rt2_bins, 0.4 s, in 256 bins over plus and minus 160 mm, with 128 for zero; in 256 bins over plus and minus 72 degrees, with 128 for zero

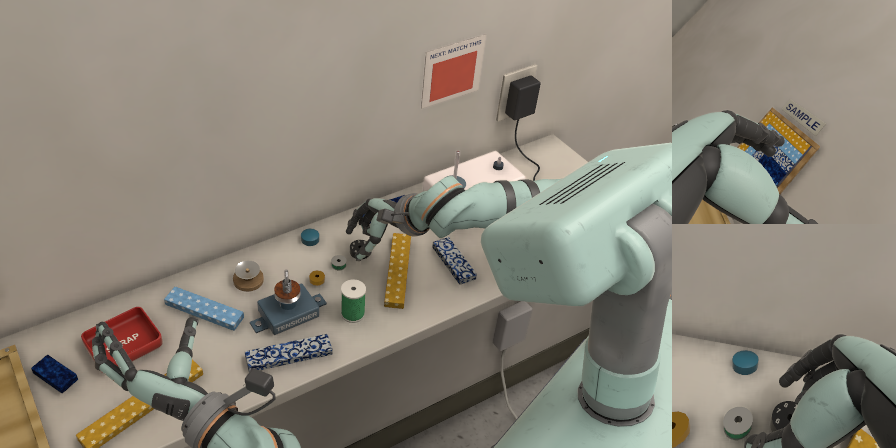R 559 -229 43, 33 46 -83, 82 -58 0, 32, tips 13 9 105, 13 70 105, 5 36 62. L 499 209 260, 83 -55 10, -53 -83 -18, 81, tips 13 10 103, 18 -89 104, 3 -89 105. Camera -55 514 974, 49 -55 -68, -75 -66 0

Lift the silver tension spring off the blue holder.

0 123 191 163 128 128 146 155 128 128 128 128 128 128 128 128 128 128 128 128 128 128 128 0 128 128 128 128 128 128 128 128 128
